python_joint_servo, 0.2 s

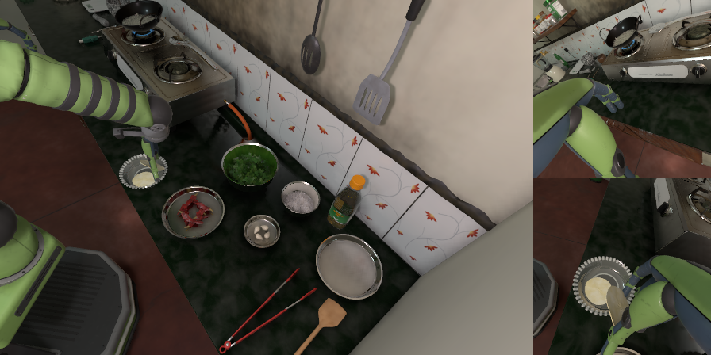R joints 101 -5 55 122 21 50 -88, 347 -489 113, -26 1 -96, 84 50 -22, 51, tips 15 -5 144, 15 88 144, 7 34 73. L joints -46 20 2 100 -50 56 69, 517 -65 297, 0 0 -100, -100 0 0, 118, tips 15 27 141, 23 -110 144, 6 -110 144. Torso joints 370. Camera -156 -846 780, 62 2 -78, 12 -99 7
right.servo_j([1.763, -0.091, 0.951, 2.132, 0.361, 0.865, -1.539])
right.gripper.move(0.051)
right.move_thumb(0.015, -0.005, 0.144)
right.move_index(0.015, 0.088, 0.144)
right.move_middle(0.007, 0.034, 0.073)
left.servo_j([-0.802, 0.354, 0.029, 1.752, -0.871, 0.984, 1.196])
left.gripper.move(0.118)
left.move_thumb(0.015, 0.027, 0.141)
left.move_index(0.023, -0.110, 0.144)
left.move_middle(0.006, -0.110, 0.144)
torso.move(0.370)

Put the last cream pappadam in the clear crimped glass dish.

right.servo_j([1.721, -0.023, 1.010, 2.170, 0.283, 0.828, -1.395])
right.gripper.move(0.036)
right.move_thumb(0.015, -0.003, 0.145)
right.move_index(0.015, 0.085, 0.144)
